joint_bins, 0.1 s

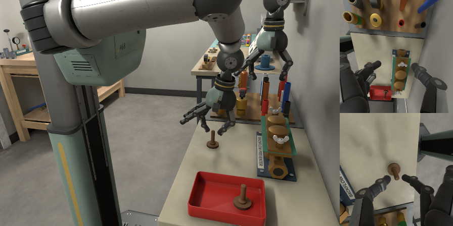R joints 101 8 -111 106 -66 15 8, 394 16 65, -17 1 -98, -98 1 17, 24, tips 0 -22 145, 23 102 129, 0 20 147, -23 102 129. L joints 124 26 -123 99 -69 27 -20, 551 157 209, 0 0 -100, 100 1 0, 69, tips 0 44 145, 23 -102 129, 0 -43 147, -23 -102 129. Torso joints 764. Base. Camera 483 -725 468, -28 86 -42, 96 28 -5

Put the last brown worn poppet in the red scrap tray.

127 128 128 128 128 127 128 32 128 128 128 128 128 128 128 128 128 128 128 128 128 128 128 128 128 128 128 141 128 128 128 128 128 128 128 128 128 128 128 128 128 128 128 128
